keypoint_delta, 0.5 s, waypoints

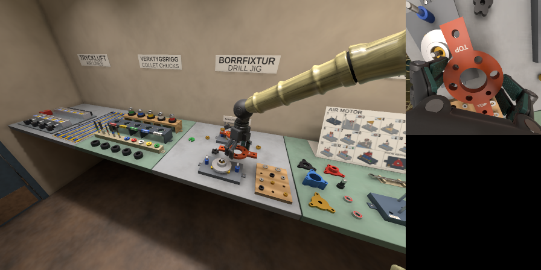R 176 441 568, 0 100 0, 82 0 57, 104. Base. Head -2 31. Camera 536, 0 51 86, 100 0 0

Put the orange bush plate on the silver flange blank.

R421500468506499503493501495 B500500500 E501500
